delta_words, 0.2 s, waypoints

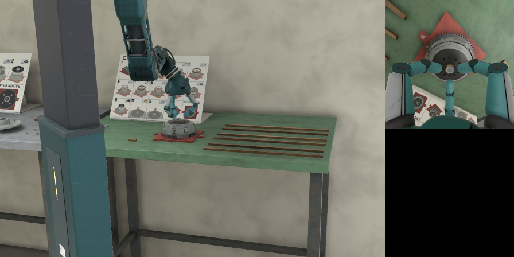R -66 478 1928, 0 100 0, -99 0 11, 36, tips 0 -26 137, 23 13 137, -22 13 137. Base. Camera 1404, -1 26 96, 100 3 0

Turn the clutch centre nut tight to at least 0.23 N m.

R left 4 up 19 near 14 ccw 14 open 24t500488507i511506508m489506508 B500500500
